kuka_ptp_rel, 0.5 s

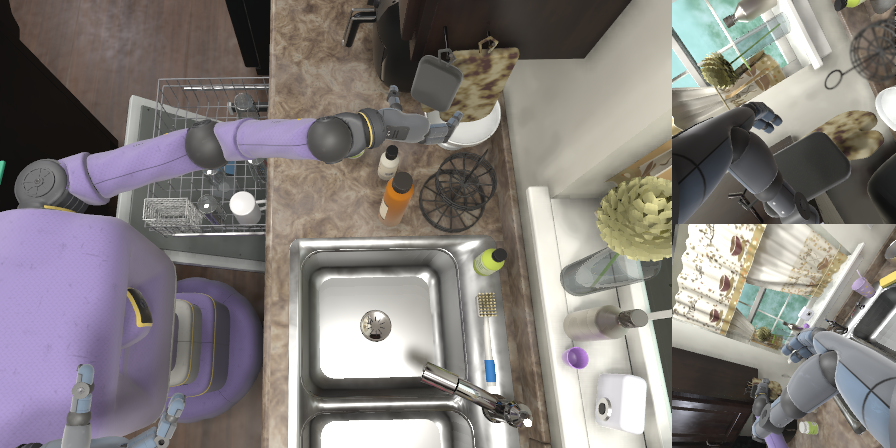R joints 118 37 -39 121 -110 90 -13, 360 -101 647, 43 89 12, 86 -37 -37, 83, tips 17 -11 104, 26 92 107, 7 92 107. L joints 94 19 -43 53 6 -63 -42, 752 358 458, 49 84 -24, -86 51 0, 83, tips 17 21 99, 26 -102 101, 7 -102 101. Torso joints 401. Camera 586 -75 1198, 1 28 -96, 100 -2 0

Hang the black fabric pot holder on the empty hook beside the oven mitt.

L: PTP_REL {A1 -6.44, A2 2.58, A3 -0.30, A4 30.15, A5 -2.78, A6 -23.79, A7 5.29}
